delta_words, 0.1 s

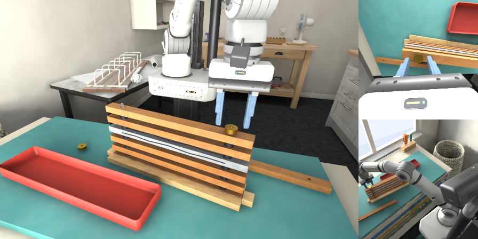R 114 197 386, -1 100 0, -97 0 23, 46. Base. Camera 429, 0 45 89, 100 -1 0

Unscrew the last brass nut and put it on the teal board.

R left 1 down 15 away 1 tipaway 0
